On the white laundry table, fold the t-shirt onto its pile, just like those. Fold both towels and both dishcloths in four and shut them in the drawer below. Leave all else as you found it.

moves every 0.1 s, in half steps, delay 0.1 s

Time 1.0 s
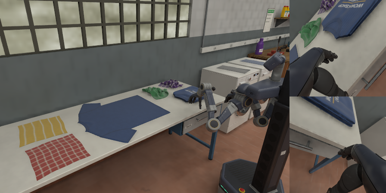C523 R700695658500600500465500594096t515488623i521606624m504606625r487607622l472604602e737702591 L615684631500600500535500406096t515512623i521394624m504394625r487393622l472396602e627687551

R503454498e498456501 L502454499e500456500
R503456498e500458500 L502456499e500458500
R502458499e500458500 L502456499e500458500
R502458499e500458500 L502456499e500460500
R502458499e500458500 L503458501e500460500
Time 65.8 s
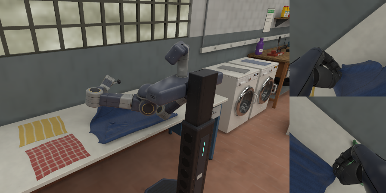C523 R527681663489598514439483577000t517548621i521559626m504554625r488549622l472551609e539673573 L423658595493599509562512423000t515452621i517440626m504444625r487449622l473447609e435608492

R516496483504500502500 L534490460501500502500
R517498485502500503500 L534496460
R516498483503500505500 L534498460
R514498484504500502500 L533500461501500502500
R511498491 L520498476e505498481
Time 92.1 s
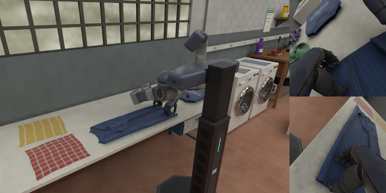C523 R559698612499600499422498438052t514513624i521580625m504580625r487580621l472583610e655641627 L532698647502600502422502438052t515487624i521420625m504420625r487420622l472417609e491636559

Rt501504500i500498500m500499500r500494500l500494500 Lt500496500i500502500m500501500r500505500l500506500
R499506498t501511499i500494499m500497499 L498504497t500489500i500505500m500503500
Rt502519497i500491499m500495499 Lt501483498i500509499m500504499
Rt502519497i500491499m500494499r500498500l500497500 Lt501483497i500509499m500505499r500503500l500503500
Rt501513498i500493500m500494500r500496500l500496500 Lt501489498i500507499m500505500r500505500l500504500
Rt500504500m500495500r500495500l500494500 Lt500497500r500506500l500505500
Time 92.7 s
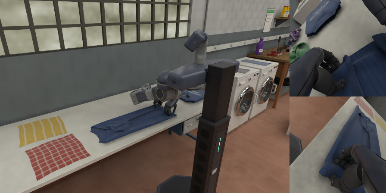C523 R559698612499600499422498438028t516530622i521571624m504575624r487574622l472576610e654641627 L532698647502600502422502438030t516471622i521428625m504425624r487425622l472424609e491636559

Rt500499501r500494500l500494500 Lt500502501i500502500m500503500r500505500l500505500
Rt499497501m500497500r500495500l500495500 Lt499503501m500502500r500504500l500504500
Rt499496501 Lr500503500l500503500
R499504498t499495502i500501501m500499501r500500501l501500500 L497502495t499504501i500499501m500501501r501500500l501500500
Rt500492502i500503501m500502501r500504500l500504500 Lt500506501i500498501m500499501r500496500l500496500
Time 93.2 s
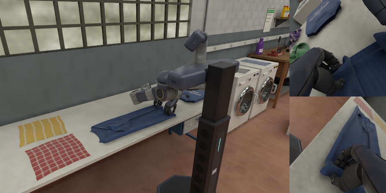C523 R559698612498600498422498438024t516531622i521568625m504570624r488567622l472569610e655641626 L532698647502600502422503438027t515471623i521430624m504428624r487433622l472431609e491636559

Rt499490502i500505501m500503501r500507500l500507500 Lt500508502i500497501r500494500l500494500
Ri500505500 Lt500507501i500497500m500499500
Rt499490501i500504500m500502500 Lt500506501i500497500m500499500
Rt500491501i500503500m500502500 Lt500506500i500497500r500499500
Rt500491501
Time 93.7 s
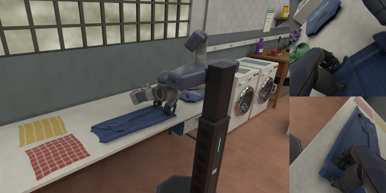C523 R559698612498600499422498438034t515524623i521573625m504573625r487574622l472575610e654641626 L532698647502600502422503438036t515478624i521427625m504427625r487427622l472425609e491636559

Rt500496501r500497500l500497500 Lt500501500i500501500m500502500r500502500l500502500
R502506499t501505500i500497500m500498500r500494500l500495500 Lt500493499i500502500m500501500r500505500l500505500
Rt501514498i500492499m500496499 L498504497t501485497i500507499m500503499
Rt502522495i500488498m500494499 Lt502478495i500510498m500504499
Rt502523493i500488497m500493498r500498500l500498500 Lt502479494i500511498m500506499r500502500l500502500
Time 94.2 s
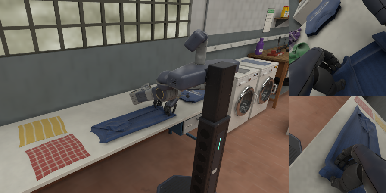C523 R559698612499600499422498438025t515530623i521569625m504571625r487568622l472571610e654641627 L532698647502600502422502438025t515470622i521431625m504429624r487431622l472429609e491636559

Rt502515495i499491498m500494499r500497500l500496500 Lt501485495i500509498m500506499r500503500l500503500
R501502497t501504499i499494499m500496500r500496500l500495500 Lt500494499r500504500l500504500
Rt500499501i500497500m500498501 L500502496500500500500t500501501i500502500m500503500r500504500l500504500
Rt500500501i500496500m500498501r500497500l500497500 Lt500502502r500504500l500504500
Rt500499501i500497500m500498500r500497500l500497500 L498500497t500503502m500501501
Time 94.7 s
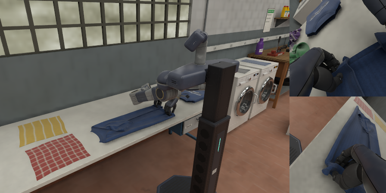C523 R559698612498600498422498438011t516539621i521564624m504566624r487564622l472566610e654641626 L532698647502600502422503438007t516458620i521437624m504435624r488436622l472434609e490636558

Rt500501500i500496499r500497500 Lr500502500
R499504498t501504499i500495499m500497499r500497500l501498500 L498502497t500497499i500504499m500502500r500502500l500502500
Rt501507498i500494498m500496499 Lt501493498i499505499m500503499r500502500
Rt502516494i500490497m500494498 L498502497t502487495i499509498m500505499
Rt503522490i499486495m500493498 Lt502484493i499510497m501506499r500502500l500501500
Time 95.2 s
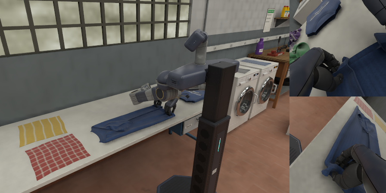C523 R558698612498600498422498438009t516538622i521562624m504563624r487561622l473562610e654641626 L532698647502600502422503438005t516458621i521439624m504437624r487439622l472437609e490636558

R501504497t503524489i499485495m501493498l500499500 L498502497t503479490i500514495m501507498l501502500
Rt503524489i499484495m501492498r500498499 L498502497t503478489i500514495m500507498r500502500
R499502498i500484494l500498500 L498502497t503478489i499515495m500507498r500502500l500502500
Rt503525488i500482494m500491497r500497499l500498500 L497502495t503477488m500508497
Rr500496500l500498500 Li499516494r500502499l500502500
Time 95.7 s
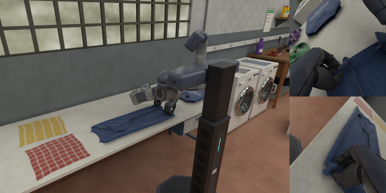C523 R558698612498600498422498437006t516541622i521562625m504562625r487560622l473561610e654641627 L531698647502600502422503438002t516457621i520440624m504440624r487441622l472440609e490636558

R501504497 Lt504476488i500517494m500508497r500503499
Rt503526487i498482493m500490496l500498500
Ri498482493 Lm501509497r500502500l500501500
Rr500497499 Lt504475487i499518493l500502500
Lr500502500
Ri499481493 Lm500509496
Rr501497499
hold
Rm501490497l500499500
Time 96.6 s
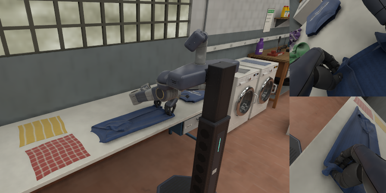C523 R558698611498600498422497437005t516541622i523561625m503561625r487558622l472557610e654641627 L531698647502600502422503438001t515457622i519440625m504441625r487445622l473443609e490636558

Rt503527486
Rm501490496r500496499
R502504499t503528486
R502498499 L496498498i501519493
R502492499501500497500 L496490498499500503500
R502488499i497481493m501490496 L498486497
R502486499503500498500l500499500 L500484496498500501500t503474486m501510496r500502500l500501500e495482508
R501484497t503528486i498480492m501489496 L500482496497500502500e497482507
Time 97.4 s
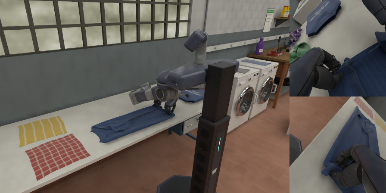C523 R558696612499600499422499437005t516541622i521561626m504561625r487557622l472557610e654640627 L531696647501600501422502438001t516457622i522440625m504441625r487445622l473443609e489635558

R498480497502500499500r500497499 L497480495t503473486e497488502
R494470494502500496500 L493470492502500499500e489492493
R489460490t503529485i497479492m500489495r500497499l500499500 L488460491e482486490
R487454489502500496500 L487454489502500496500i497519492e480482491
R487454489504500495500m500489495 L487454489502500496500e481484488
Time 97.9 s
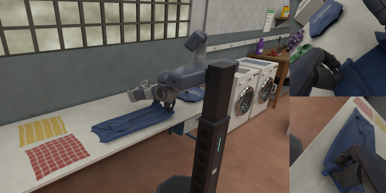C523 R557688611502600501422502437004t516541623i520561626m504560626r487556622l472555610e652637631 L529688645501600501422502438001t517456622i522440625m504441625r487446622l472444609e486631557

R484456486t504530485m500489495r501497500 L486456488502500496500
R482458485502500496500 L482456485502500496500i501520492
R481458484502500496500 L480458482502500496500
R480460482502502496500i501479491m501489495l500499500 L481458484504500495500
R481460484503502498500e465466524 L481458484l500501500
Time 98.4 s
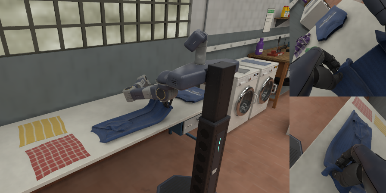C523 R552676608505600504422506437004t515541623i518560626m503559626r487554623l472555610e644631637 L524676642505600504422506438001t516456622i521440625m504441625r487446622l472444609e480628552

R481458484503500498500i502478491e460466522 L481458484502500496500
R477460481502500496500m501489495r500498499 L477460481502500496500
R473464479502500496500t504531484 L475464478502500496500
R472464477502500496500 L473464479502500496500
R474464476502500496500t503531484 L473462479502500496500e482486478
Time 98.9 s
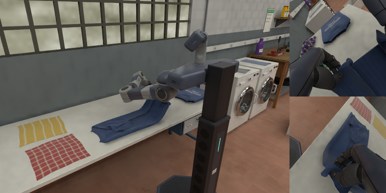C523 R546665603509599506422511438004t516540623i521560626m504559626r487554622l472554610e633623643 L518665638508599507422511438001t516456622i521440626m504441625r487446622l472445609e475626547

R475464478503500498500 L473462479503500498500
R473464479503500498500 L474464476503500498500m500510496
R472468477502500496500 L474470476502500496500
R472474477502500496500 L472474477
R472478477e454472502 L472478477501500497500r500501500
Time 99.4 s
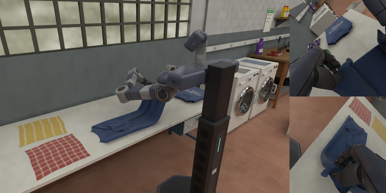C523 R538656597512599509423515438004t516540623i521560626m504559626r487554622l472554610e619615646 L511656632511599509423515438000t516456622i521440626m504442625r487446622l472445609e470623540

R472478477502500499500 L472476477
R472478477503500498500 L472476477503500498500
R475478478 L475478478
R483486484 L484488486e494492490
hold
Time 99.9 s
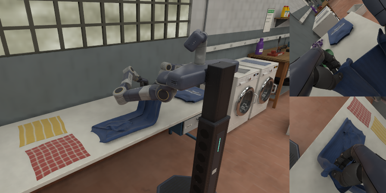C523 R530650592514598511423518438004t516540623i521560626m504559625r487554622l472554610e606609646 L503650627513598511423517438000t516456622i521440626m504442625r487446622l472445609e467623533

L502498499499500498500
hold
hold
hold
hold
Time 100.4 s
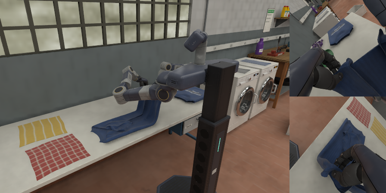C523 R530650592514598511423517438004t516540623i521560626m504559625r487554622l472554610e605608646 L503650626514598511423518438000t516456622i521440626m504442625r487446622l472445609e467622533

L502500499
R504500500
hold
hold
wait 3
B500501500
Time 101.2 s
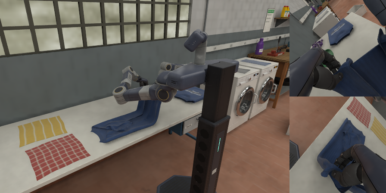C523 R530650592514598511423517438004t516540623i521560626m504559625r487554622l472554610e605608646 L503650626514598511423518438000t516456622i521440626m504442625r487446622l472445609e467622533

B500508500
B500520500
B501533499
B501544500
L493500492 B501552500
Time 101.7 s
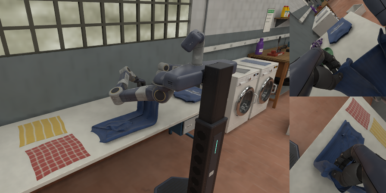C523 R523650586513599510423517438004t516540623i521560626m504559625r487554622l472554610e599608641 L495650621513599510423517438000t516456622i521440626m504442625r487446622l472445609e460622528

B501557500
B502560500
L504498500 B502559500
B501556499
B501551500
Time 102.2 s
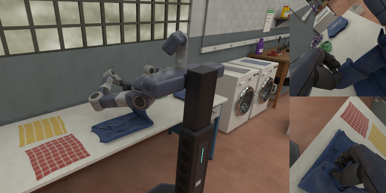C523 R496650566514598511423517438004t516540623i521560626m504559625r487554622l472554610e574608622 L469650601514598511423518439000t516456622i521440626m504442625r487446622l472445609e435622509

B501544500
B501533500
R507498503500500500500 B500521500
B500509500
hold
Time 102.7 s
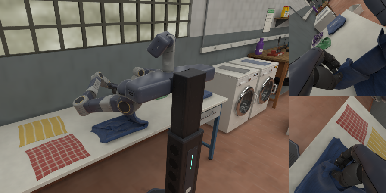C523 R481650554514598511423518438004t516540623i521560626m504559625r487554622l472554610e557608609 L453650589514598511423518439000t516456622i521440626m504442625r487446622l472445609e418622497

R505500501
hold
hold
hold
hold
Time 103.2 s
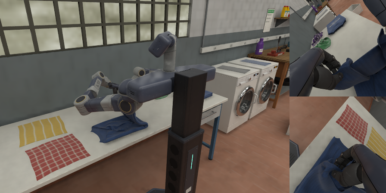C523 R482650555514598511423518438004t516540623i521560626m504559625r487554622l472554610e557608609 L454650590514598511423518439000t516456622i521440626m504442625r487446622l472445609e418622496

hold
hold
hold
hold
R487508487502500499500 L487508487502500499500
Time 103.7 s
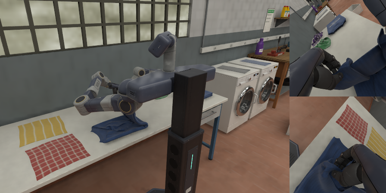C523 R482650555514598511423518438004t516540623i521560626m504559625r487554622l472554610e557608609 L454650590514598511423518439000t516456622i521440626m504442625r487446622l472445609e418622496

R472518477502500496500 L471518475502500496500
R466522471504500495500 L464522472504500495500
R466520471505500497500 L464522472504500495500
R467520473505500497500 L467522473504500495500
R471522475504500495500e452496482 L470522474505500497500e498518471
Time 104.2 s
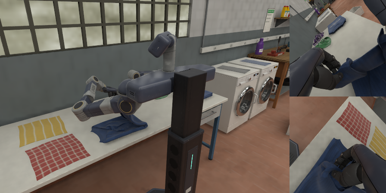C523 R474656549517597514424522439004t516540623i521560626m504559625r487554622l472554610e546608606 L446655584518597514424522439000t516456622i521440626m504442625r487446622l472445609e418627490

R472526477504500495500e456500482 L471526475505500497500
R472530477505500497500e458502481 L474530476504500495500
R475532478504500495500 L475532478503500493500
R473532479504500495500 L474532481503500493500
R475532478504500495500 L473532479504500495500
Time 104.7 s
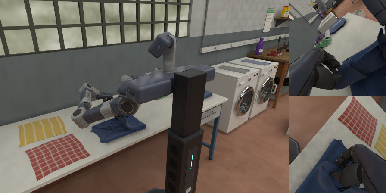C523 R465664543523596518425529440004t516540623i521559626m504559625r487554622l472554610e533609601 L438664578523596518425529440000t516456622i521440626m504441625r487446622l472445609e418634482

R476532480504500495500 L476532480504500495500
R481532484505500497500 L480532482504500495500t503473486
R484532486505500497500 L484532486504500495500e509514492
R486532488504502495500 L486532488504500495500e508512493
R486532488504500495500 L486534488503500498500m501511495r500502499
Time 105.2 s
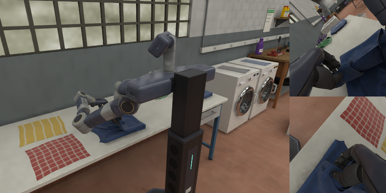C523 R459673539527594522427535441004t516540624i521559626m504558625r487554622l472554610e523612594 L431673573528594522427535441000t516456622i521440626m504441626r487446622l472445609e421640478

R486534488505500497500 L486534488502500496500t503473485i498521491
R486532488503500498500 L486530488504500495500l500501500
R489528490501500497500 L490528492
R495524496502500499500 L494524494502500499500
R498524497503500498500t503532483e491506489 L496522498502500499500
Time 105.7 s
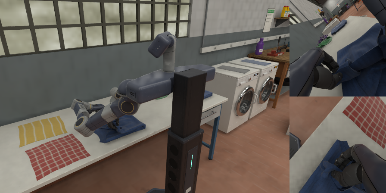C523 R455682536531592524428540442004t516540624i521559626m504558625r487554622l472554610e517616588 L427682571531592525428539443000t515456622i516440625m504442625r487447622l472446609e423645477

R498524497e487504487 L496522498503500498500
R495524496502500499500 L495524496
R496522498502500499500 L497522495501498497500
R501512497 L501512497
R502502499 L503502501500500500500
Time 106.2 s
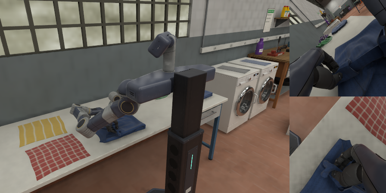C523 R453688535533591526429542443004t516540624i521559626m504558625r487554622l472554610e515618585 L426688570533591526430542443000t515456622i516440625m504442625r487447622l472446609e425647478

L503498501
hold
hold
R502498499498500501500t502528486i499481493m501490496 L502498499499500503500t504477488i504520493m501510496r501500500l500499500
R502498499498500504500t501515494i499488496m500494498r500501500l500503500 L503498501496500505500t502490496i504513496m501506498r501498500l500497500
R504500500495500508500t499499500i500498499m500500499r500505500l500505500 L503498501494500506500t500505501i503503499m500500499r500494500l500494500
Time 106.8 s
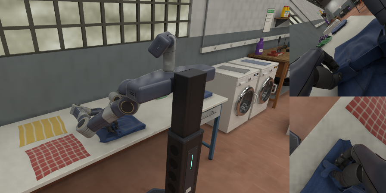C523 R453688535532591526429542443004t517540624i521559626m504558625r487554622l472554610e515618585 L426689570532591526429542443000t515456622i518440626m504442626r487447622l472446609e425647478

R504500500495500508500t498497501m500499500r500504499l500505500 L504498500495500508500t498507502i500502500m500501500r500496500
R503498501494500506500t498492500i500504499m500504499r500508499l500506500 L504500500495500508500t498512502i500497500m500496500r500492500l500493500
R503498501494500506500t499496500i500502500m500502500r500503500 L504498500495500508500t499508501i500498500m500498500r500497500l500496500
R503500501495500508500t499492499i500507500m500507500r500506500l500507500 L503498501494500506500t500509500i500494500m500494500r500493500l500493500e493486504
R503500501495500508500t500498500i500502500m500501500r500501500l500503500 L502498499494500506500t500501500i500498500m500499500r500498500l500498500e492486502
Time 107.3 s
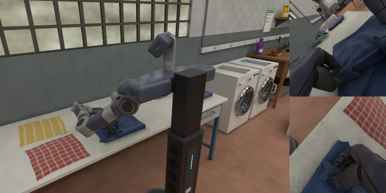C523 R453689535527594521427534441014t515532624i521561625m504561625r487561621l472562610e518620588 L426689570526594522427534441014t514468625i521439626m504439626r487439622l472438609e424646478

R504500500494500506500t500495500i500505500m500505500r500506500l500506500 L503498501495500508500t500504500i500494500m500494500r500494500l500494500e495490503
R504498500494500506500t501500500i500501500m500501500r500502500l500502500 L504500500495500508500t501500500i500499500m500499500r500499500l500499500
R503498501495500508500t500495500i500505500m500506500r500507500l500506500 L504498500494500506500t500505500i500494500m500494500r500494500l500494500
R503500501495500508500t500499500i500501500m500502500r500502500l500501500 L503498498494500506500t500501500i500498500m500498500r500498500l500499500
R503500501494500506500t500494500i500506500m500506500r500506500l500507500 L502498499495500508500t500506500i500494500m500493500r500493500l500493500
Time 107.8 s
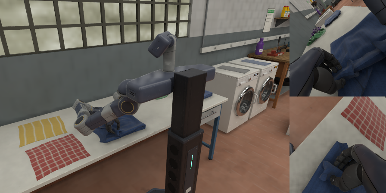C523 R453689535521596517425527440024t515527624i521566625m504566625r487567621l472569610e522622591 L426689570521596516425526439024t515472625i521434626m504434626r487433622l472432609e422643478

R502498499494500506500t500499500i500502500m500501500r500501500l500501500 L503498501495500508500t500502500i500498500m500498500r500499500l500499500
R503498498495500508500t500493500i500507500m500507500r500507500l500507500 L503498501495500508500t500507500i500494500m500494500r500494500l500493500
R504498500495500508500t500498500i500502500m500502500r500502500l500501500 L504498500497500507500t500502500i500498500m500499500r500499500l500499500
R503498501494500506500t500493500i500507500m500507500r500507500l500507499 L504498500496500505500t500507500i500493500m500493500r500493500l500493500
R503498501494500506500t500499500i500501500m500501500r500501500l501501499 L503498501494500506500t500501500i500498500m500498500r500498500l500499500
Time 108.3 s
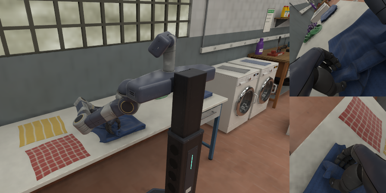C523 R453689535514598512423519438038t515521624i521573625m504574625r487574622l472575610e526624593 L425689570514598512423519439037t515479625i521427626m504427626r487427622l472425609e421641478

R504498500495500508500t500493500i500507500m500507500r500507500l501507500 L503498501494500506500t500507500i500494500m500493500r500493500l501493500
R503498501497500507500t501499500i500501500m500501500r500501500l500502500 L504496500494500506500t500501500i500499500m500499500r500499500l500497500
R503498501496500505500t501492500i500507500m500507500r500507500l500505500e510504505 L504498500495500508500t500508500i500493500m500493500r500493500l500493500
R503498498494500506500t500499500i500501500m500501500r500501500l500502500e511502507 L503498498497500507500t500501500i500499500m500499500r500499500l500498500
R504498500494500506500t500492500i500507500m500507500r500507500l500508500 L502498499496500505500t500507500i500493500m500493500r500493500l500494500
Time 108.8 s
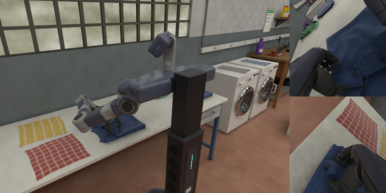C523 R453689535509599507423512438049t515515624i521579625m504579626r487580622l472581609e529626595 L425689570509599507423511438049t515485625i521421626m504421626r487421622l472418609e420639479

R503498501494500506500t500499500i500501500m500502500r501501500l500503500 L503496501494500506500t500501500i500499500m500499500r500499500
R503498501495500508500t500492500i500507500m500508500r501508500l501504500 L503496501495500508500t500508500i500492500m500492500r500492500l501496500
R503498501497500507500t500498500i499500500m500501500r500501500l500503499 L503498501495500508500t501503500i500499500m500499500r500499500l501498499
R504500500496500505500t500492500i500508500m500507500r500508500l500504499 L503498498494500506500t501508499i500492499m500492499r500492499l500495498
R503500498494500506500l500505498 L503498498496500505500
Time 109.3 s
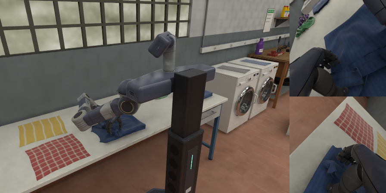C523 R453688535503600503422504437064t515507625i521586625m504587626r488587622l473589609e533628597 L425689570503600502422504437064t515492625i521413626m504413626r487413622l473412609e419637480

R503498501496500505500r500505500l500503499 L503498501498500504500t500505500i500495500
R503498501l500502499 Lm500499500
hold
hold
R502500499499500503500 L503498498499500503500e496490505
